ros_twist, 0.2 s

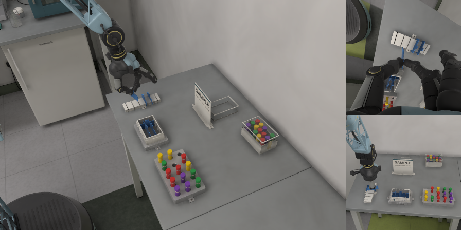R 669 -35 127, 14 2 -99, 97 19 15, 0, tips 0 -11 175, 30 99 174, 0 9 177, -30 98 175. Base. Camera 349 -1009 910, 34 65 -68, 86 -50 -5

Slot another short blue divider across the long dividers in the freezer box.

twist: {linear: {x: -0.007, y: -0.086, z: 0.001}, angular: {x: -0.01, y: 0.00, z: 0.66}}
gripper: {position: 0.000}
thumb: {thumb_x: 0.000, thumb_y: 0.000, thumb_z: 0.000}
index: {index_x: 0.000, index_y: 0.000, index_z: 0.000}
middle: {middle_x: 0.000, middle_y: 0.000, middle_z: 0.000}
ring: {ring_x: 0.000, ring_y: -0.017, ring_z: 0.004}
cmd_vel: {linear: {x: 0.000, y: 0.000}, angular: {z: 0.00}}
